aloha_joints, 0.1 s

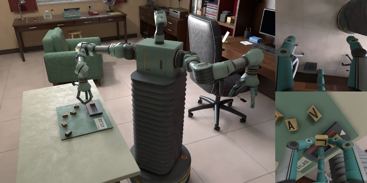R joints 87 82 -99 124 -126 96 39, 345 -416 76, 0 0 -100, -90 44 0, 30, tips 0 -26 146, 22 15 146, -14 8 142. L joints 100 24 72 114 -62 -122 -9, 164 588 251, 0 0 -100, 0 -100 0, 142, tips 0 82 147, 71 -41 147, -71 -41 147. Torso joints 349. Base. Camera 1472 645 927, -77 -44 -47, -48 88 -3
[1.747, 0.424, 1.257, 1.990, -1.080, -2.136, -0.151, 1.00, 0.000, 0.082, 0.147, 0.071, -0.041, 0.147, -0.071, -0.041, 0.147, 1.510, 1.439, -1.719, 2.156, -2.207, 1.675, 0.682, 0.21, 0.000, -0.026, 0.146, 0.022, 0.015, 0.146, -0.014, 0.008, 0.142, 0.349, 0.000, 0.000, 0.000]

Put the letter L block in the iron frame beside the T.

[1.747, 0.424, 1.257, 1.990, -1.080, -2.136, -0.151, 1.00, 0.000, 0.082, 0.147, 0.071, -0.041, 0.147, -0.071, -0.041, 0.147, 1.449, 1.405, -1.662, 2.256, -2.239, 1.693, 1.349, 0.10, 0.000, -0.019, 0.144, 0.015, 0.004, 0.142, -0.013, 0.008, 0.142, 0.349, 0.000, 0.000, 0.000]
